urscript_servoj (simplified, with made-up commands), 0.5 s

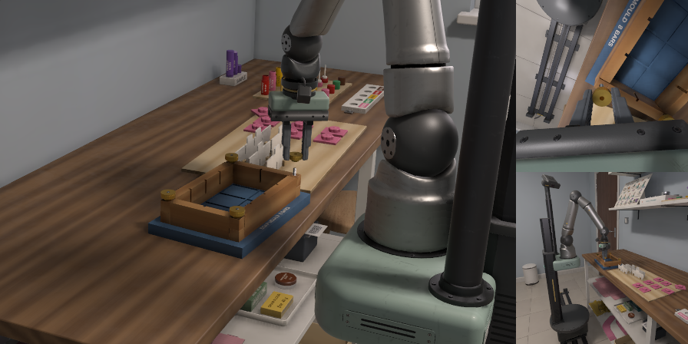R joints 49 14 10 132 -5 34 -155, 319 -230 112, 0 0 -100, 86 51 0, 26. Torso joints 502. Base. Camera -169 1185 639, 35 -87 -36, -92 -38 4
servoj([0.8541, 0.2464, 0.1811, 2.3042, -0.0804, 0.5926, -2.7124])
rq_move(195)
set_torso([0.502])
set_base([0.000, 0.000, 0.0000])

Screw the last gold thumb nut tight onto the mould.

servoj([0.8469, 0.2700, 0.1751, 2.3102, -0.0929, 0.5625, -2.6979])
rq_move(255)
